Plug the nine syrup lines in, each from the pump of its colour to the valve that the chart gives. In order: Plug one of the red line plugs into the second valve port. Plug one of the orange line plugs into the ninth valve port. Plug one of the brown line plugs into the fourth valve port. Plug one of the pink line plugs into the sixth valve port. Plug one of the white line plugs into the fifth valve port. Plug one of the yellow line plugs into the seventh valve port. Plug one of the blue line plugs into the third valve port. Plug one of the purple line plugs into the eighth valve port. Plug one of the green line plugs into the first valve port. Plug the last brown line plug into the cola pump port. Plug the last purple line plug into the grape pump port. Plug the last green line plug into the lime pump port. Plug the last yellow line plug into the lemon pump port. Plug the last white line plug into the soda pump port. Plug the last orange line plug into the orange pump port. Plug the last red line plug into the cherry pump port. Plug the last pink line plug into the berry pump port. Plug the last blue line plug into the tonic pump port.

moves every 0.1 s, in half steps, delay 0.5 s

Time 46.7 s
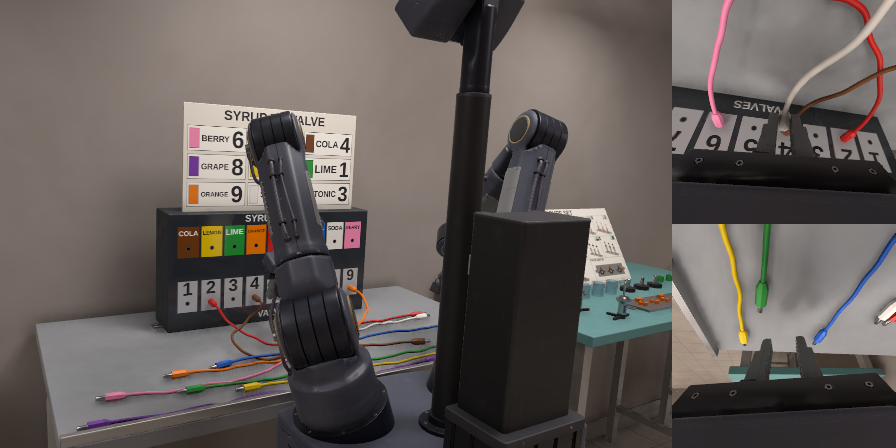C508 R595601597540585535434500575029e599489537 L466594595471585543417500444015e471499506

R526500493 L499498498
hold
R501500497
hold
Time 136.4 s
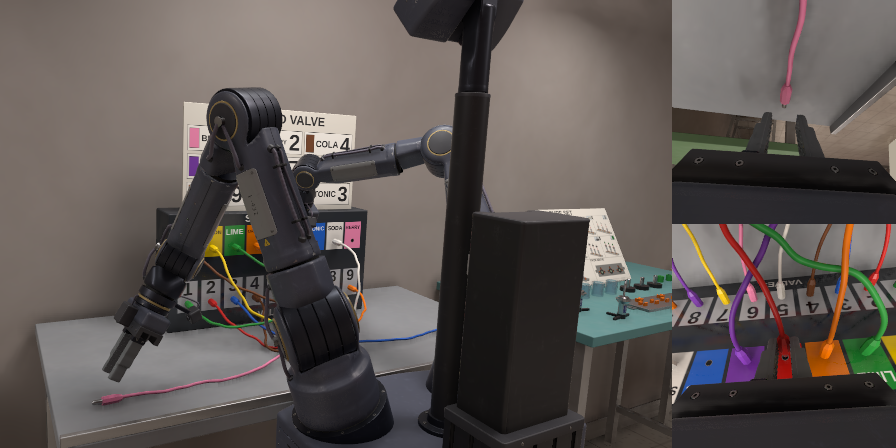C508 R467565606473585546414500449014e556499556 L404603486457585469558500419030e462490472

L502498499
R499498503 L502500499
R496498509 L502516499
R491498516 L501534497500502500500
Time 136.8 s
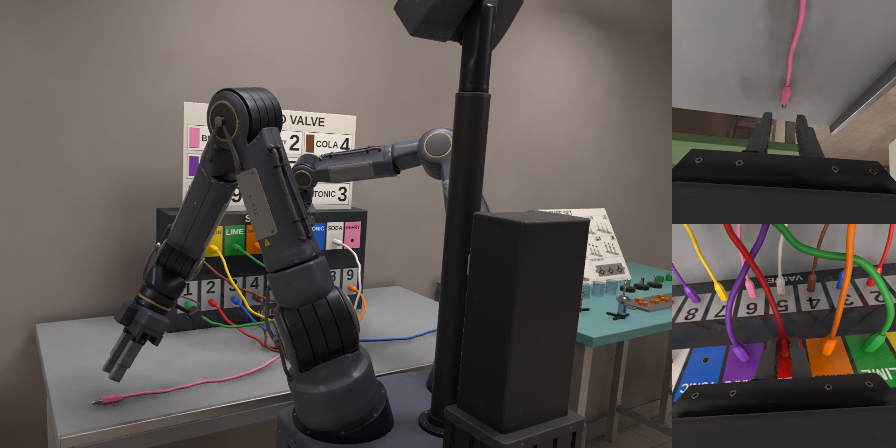C508 R466565607473585546414500450014e555500557 L404603486457585469558500419030e462490472

R489498522 L501540497
R487498523 L501536497
R488498520 L502528499
R491498514 L502520499
R497498506 L501510502
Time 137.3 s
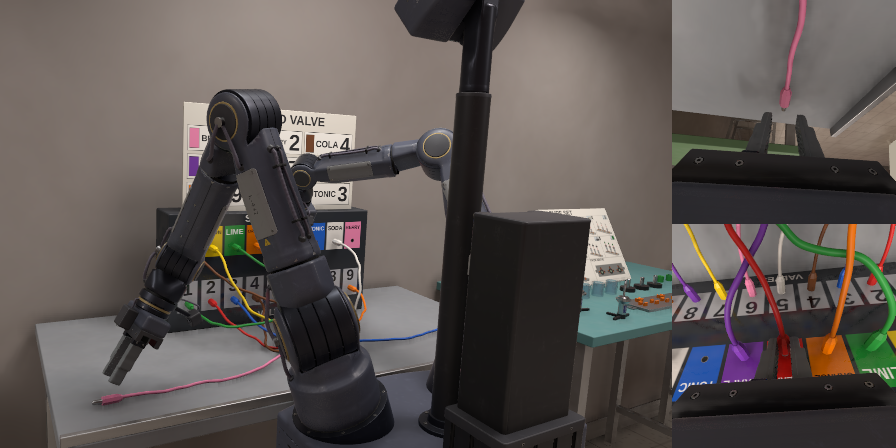C508 R465565609474585545414500450014e554501558 L404607486457585469558500418030e461491476

R502498499
R503498496 L500500500
hold
hold
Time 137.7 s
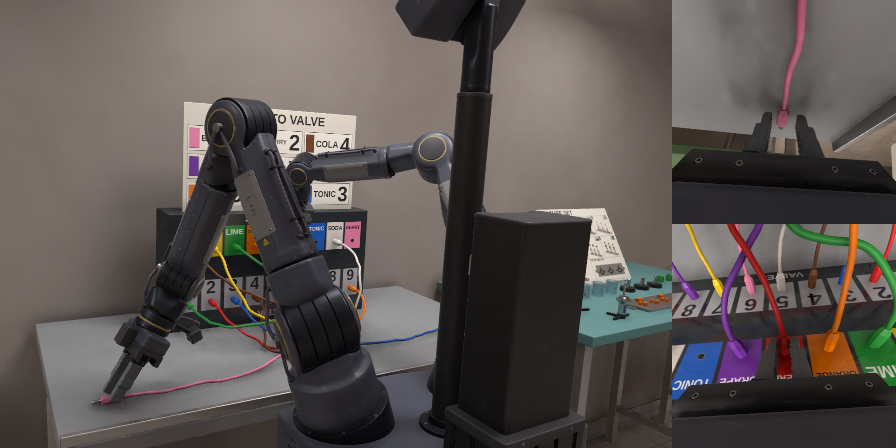C508 R464565610475586544414501450014e552502559 L404613485457585469557500418030e458494483

hold
hold
hold
R501498497500500500515 L502498499500500500471
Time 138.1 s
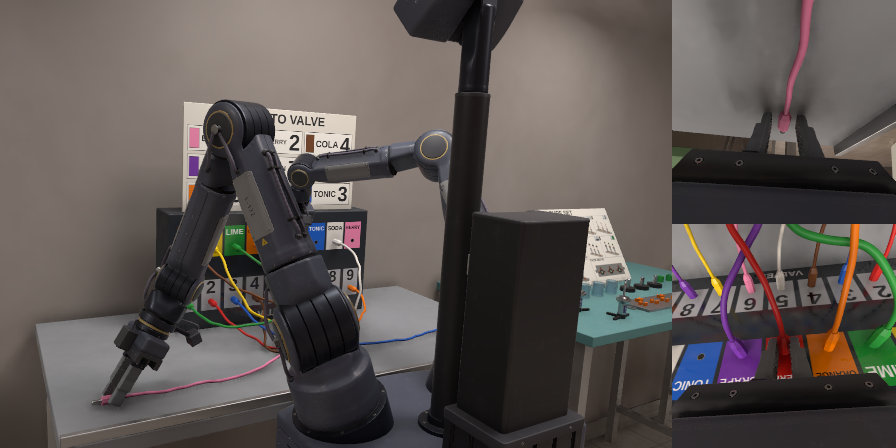C508 R464565610473585545414500450014e553501558 L404614486457585469557500418030e458494484

hold
hold
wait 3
R504500500
hold
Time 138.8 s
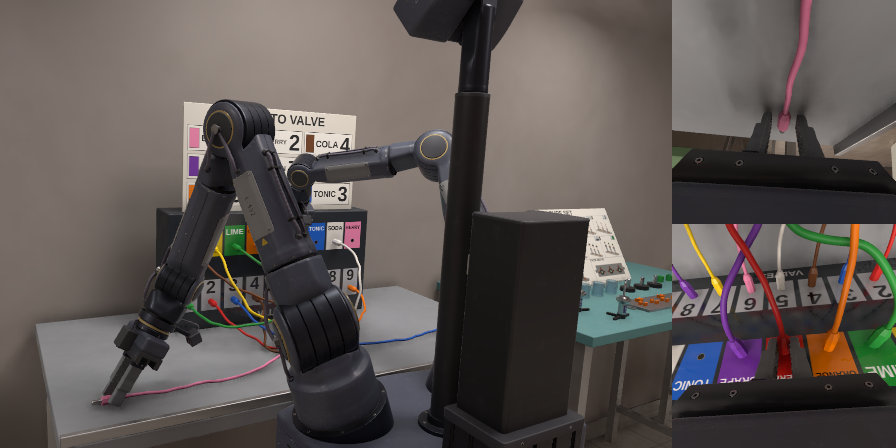C508 R464564609473585546414500449027e553501558 L404614486457585469557499418030e458494484

R512490496 L506486503
R525472491 L515466508501502502500
R547464495501504502500 L527444517503508501500
R574468503501512502500 L539428527504516500500
R593480513500522500500 L548424535506522499500
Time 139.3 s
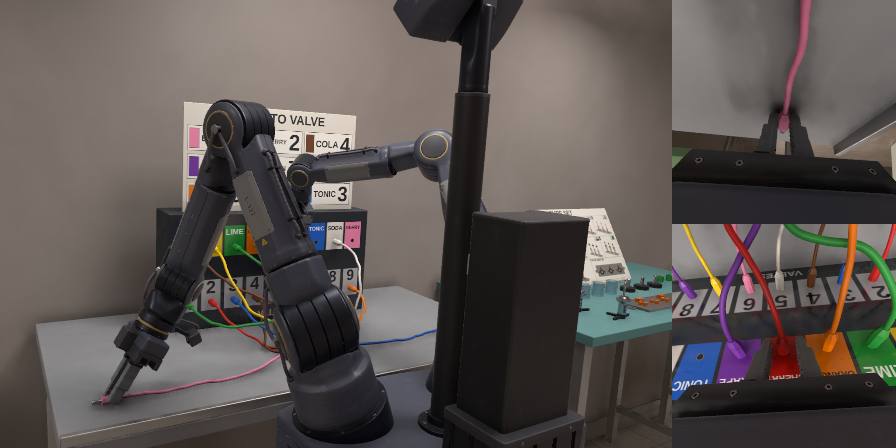C508 R464565609473585545414500449029e553501558 L404614486457585469557499418014e458494484

R604488524499528498500 L555424543506526499500
R609496530499534498500 L560426552505526497500
R607502531500534500500 L564434556505526497500
R607506534500536500500 L570438562506526499500
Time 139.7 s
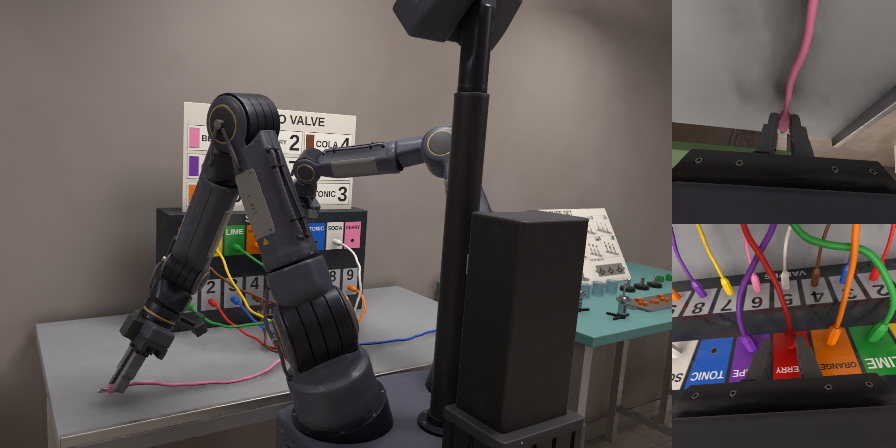C508 R472559609474585547412500452029e562496555 L408605489456585473554501416014e464489470

R604508533500534500500 L571446564506526499500
R605510534500534500500 L573452568508526498500
R607512534500534500500e534498495 L575456568507526496500
R605516530499534498500e530500497 L576460570507526496500
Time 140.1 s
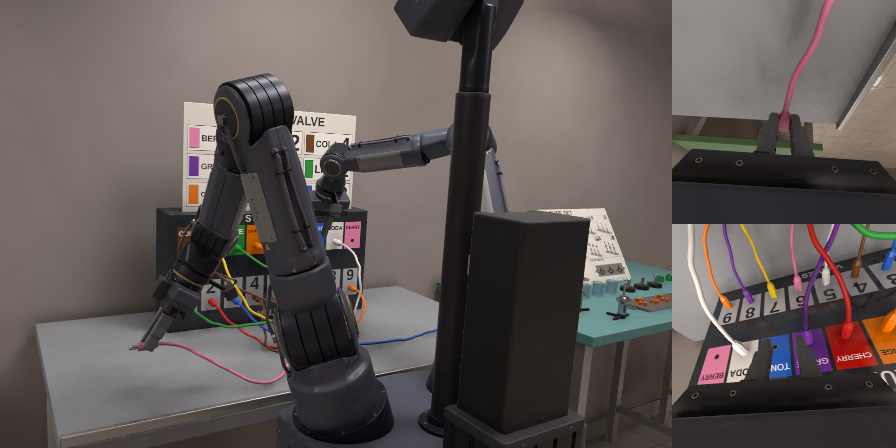C508 R494558615485585551404500472029e573492550 L420589499453587486536505407014e468488449

R603520526499534498500 L577466572506526499500
R603526522500534500500 L576470573506528499500
R603530518502534499500 L576474573508528498500
R604538512502536499500 L581476575510526497500
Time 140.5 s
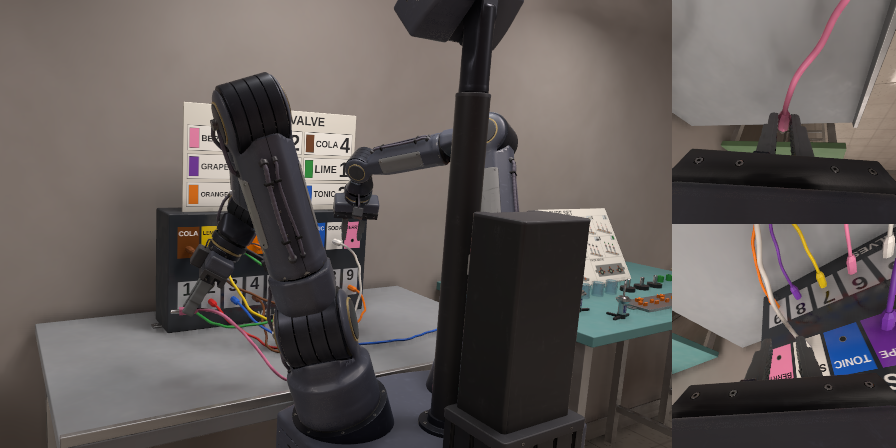C508 R517560623499585553400499498029e581491548 L435577514452588500517510402014e468488445

R597544507500534500500 L580478573508526498500
R598550500500536500500 L580480577508528498500
R592554494500536500500 L579484575508526498500
R588560487500534500500 L579484575507526496500
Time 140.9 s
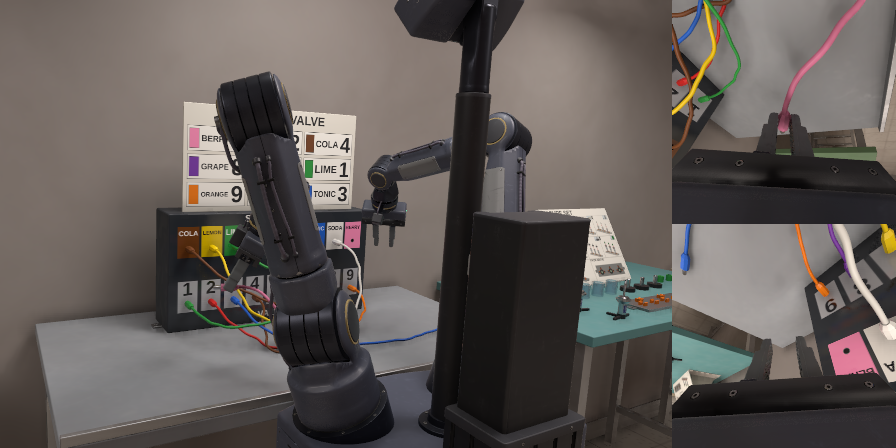C508 R540565629512585551403500524029e586491547 L452570531454588514497514401014e469487452

R584566480500534500500 L578484578507528496500
R573566475499532498500 L574486578508528498500
R563564473499530498500 L575488580508526498500
R549558473500526500500 L573490581508526498500
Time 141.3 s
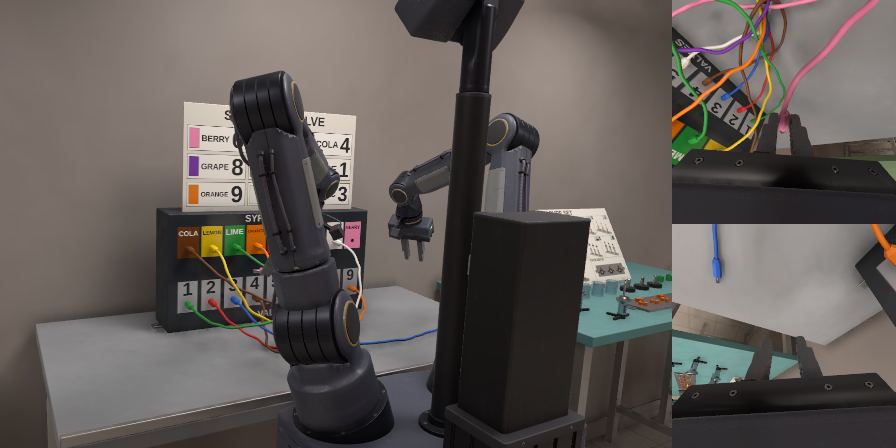C508 R561576631526585546413500549029e589491548 L469566548459587527477520405014e473485463

R540550474500522500500 L570490583508528498500
R532538478500514500500 L567490587508528498500
R520530482 L566492589508526498500
R511518487 L563496591510526497500
